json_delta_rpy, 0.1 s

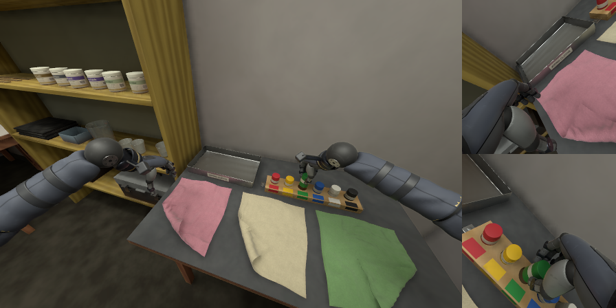R 618 -260 81, 0 0 -100, 100 2 0, 26, tips 15 26 124, 21 66 125, 4 69 126, -13 61 121, -28 63 109. L 511 283 123, 1 0 -100, -93 38 -1, 79, tips 15 1 125, 21 -94 126, 4 -94 125, -12 -95 122, -28 -95 107. Base. Camera 138 7 533, 81 6 -58, 8 -100 0

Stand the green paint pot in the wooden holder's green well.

{"right": {"position": {"x": 0.0, "y": 0.0, "z": -2.8}, "grip": 0.12, "thumb": {"thumb_x": 0.0, "thumb_y": -1.3, "thumb_z": 1.0}}}
